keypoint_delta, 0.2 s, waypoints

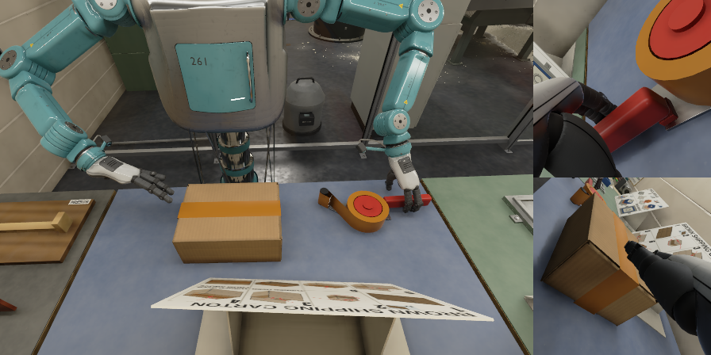R -327 516 430, 22 95 -21, 91 -28 -30, 30, tips 55 104 75, 27 143 97, 4 153 102. L 370 597 495, 16 99 2, -30 3 95, 72, tips 13 -1 124, 21 -87 126, 4 -90 126. Base. Camera 616, -2 71 70, 100 2 0

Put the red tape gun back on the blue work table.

R497500499504498498496501502t500500500m500499500 L500499500501501495498501504t502496500i500499500m500503500 B500500500
